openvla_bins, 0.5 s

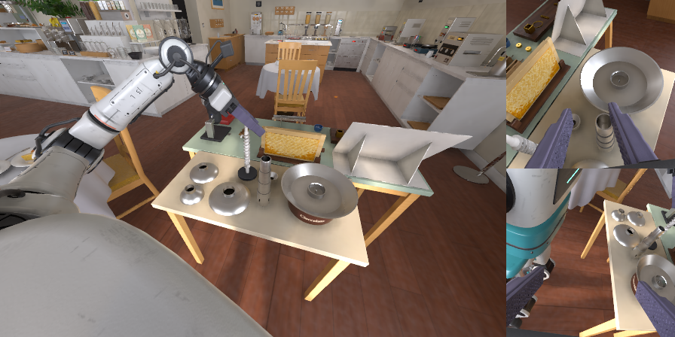R 308 164 63, -60 22 77, 39 -76 52, 128. L 10 -127 511, 65 41 64, 31 63 -71, 50. Base. Head 34 42. Camera 603, 0 -74 -67

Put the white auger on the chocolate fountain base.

128 128 128 128 128 128 255 114 109 163 119 69 88 100 128 128 128 128 128
